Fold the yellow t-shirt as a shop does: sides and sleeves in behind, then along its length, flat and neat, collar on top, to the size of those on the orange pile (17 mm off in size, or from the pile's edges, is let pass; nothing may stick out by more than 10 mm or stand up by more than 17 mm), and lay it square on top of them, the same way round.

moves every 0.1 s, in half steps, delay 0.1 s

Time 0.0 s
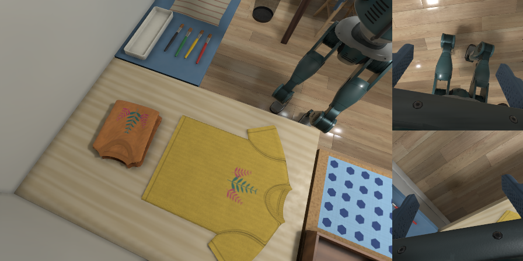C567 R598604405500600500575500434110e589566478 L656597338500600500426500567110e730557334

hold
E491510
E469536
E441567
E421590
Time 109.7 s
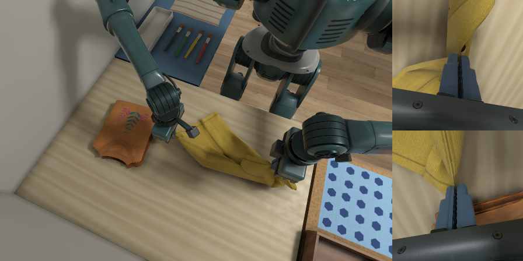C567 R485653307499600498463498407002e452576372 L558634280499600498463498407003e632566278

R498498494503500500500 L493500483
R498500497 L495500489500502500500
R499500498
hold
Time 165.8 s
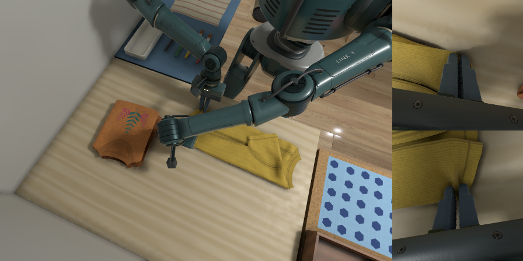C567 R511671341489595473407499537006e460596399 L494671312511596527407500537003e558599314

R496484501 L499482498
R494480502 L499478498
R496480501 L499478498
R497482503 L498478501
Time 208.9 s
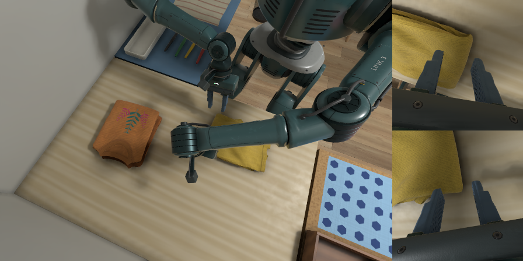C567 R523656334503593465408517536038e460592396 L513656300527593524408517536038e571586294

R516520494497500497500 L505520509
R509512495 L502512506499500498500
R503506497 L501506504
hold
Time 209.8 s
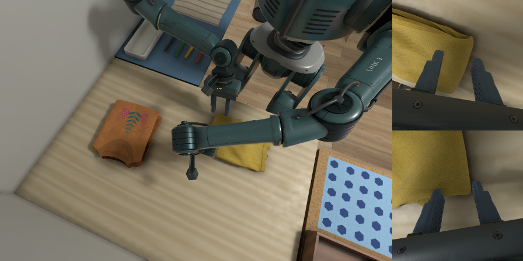C567 R526660333505593463409519536038e461596393 L514660302529593524409519536038e570588295

R502512496 L502510499
R503512497 L500510497
R503512497 L499512498
R500512497 L500512500
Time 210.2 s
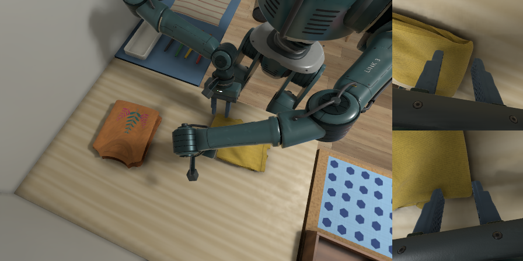C567 R527663332505593463409519536038e462597392 L514663302529593524409519536038e570590295

R500510497 L502512499
R502510499 L502512499
R502512499 L500512500
R500512500 L500512500
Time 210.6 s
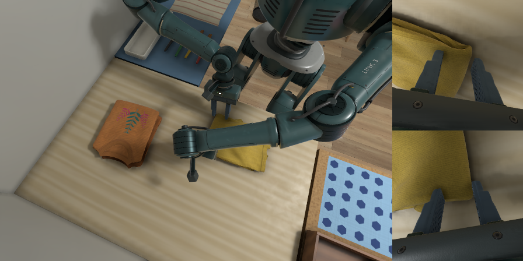C567 R527665331505593463409519536038e462599392 L514665302529593524409519536038e570591296

R500512500 L500510500
R500512500 L500510500
R500512500 L500512500
R500510500 L500512500
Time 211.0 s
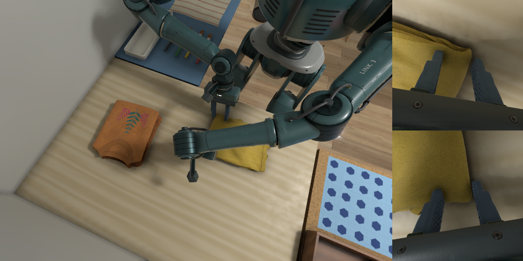C567 R527667331505593463409519536038e463601392 L514667302529593524409519536038e569593297

R500510500 L500512500
R500510500 L500510500
hold
hold
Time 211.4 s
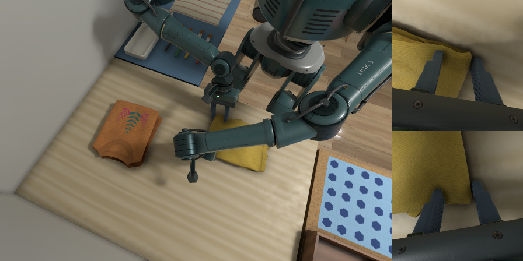C567 R527670331505593463409519536038e463602392 L514670302529593524409519536038e569594298

hold
R503500500500500500496 L500500500498500501496
R503498500500500500493 L503500500498500501493e505492493
R503498500 L504498499e505492493
R503498497500500500496 L504498499500500500496e502494496
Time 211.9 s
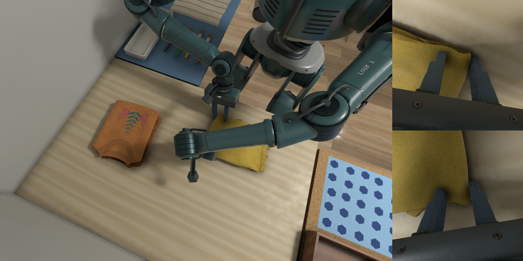C567 R527670331505593463409519536031e463602392 L515670302529593523409519536031e569593297

hold
R504500499500500500497 L504500499500500500496
R504500499
R504500499500500500496 L503500497500500500497
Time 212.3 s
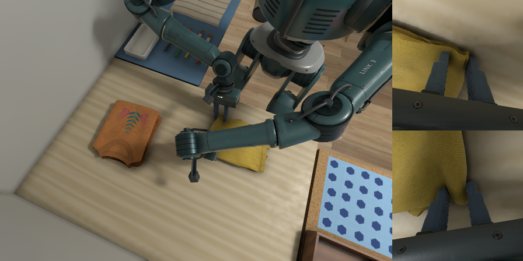C567 R528669331505593463409519536024e464602391 L515669301529593523409519536024e570593296

R503500497 L503500497
R503500497500500500497 L506500498500500500496
R504500499
R504500499500500500496 L503500497500500500496
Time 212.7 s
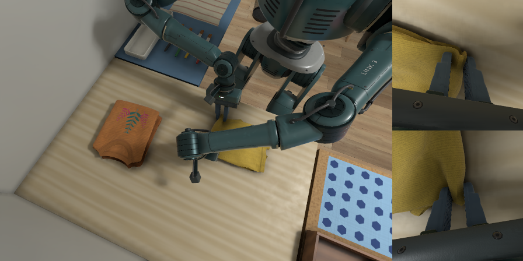C567 R529669331505593463409519536017e464602391 L516669301529593523409519536017e571592295

R504498499 L503500497
R503498497500498500496 L504500499500500500496
R503500497 L504500499
R503500497500500500495 L503500497500500500495
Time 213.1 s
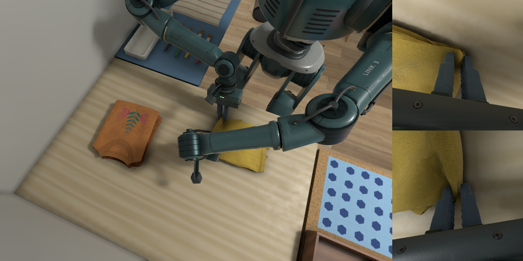C567 R529669330505593463409519536010e464603390 L517669301529593523409519536011e571592295

R504500499500502500495 L503500497500500500495
L504500499
R503500500
Re497494497 L502500499
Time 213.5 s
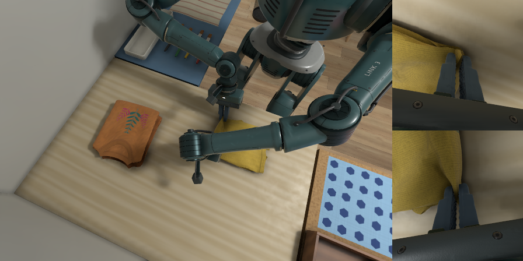C567 R530669330505593463409519536006e465603389 L518669300528593523409519536007e572592294

R500500500500498500490
hold
hold
hold
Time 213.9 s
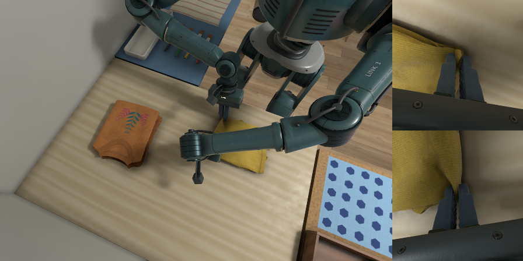C567 R530669330505593463408519535005e465602389 L518669300528593523409519536007e572592294

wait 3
R500494500 L500494500
R500488500 L500488500501500502500
R500480500500502500500 L499480498
R498474501 L499474498
R498472501501502502500 L500470497503500500500
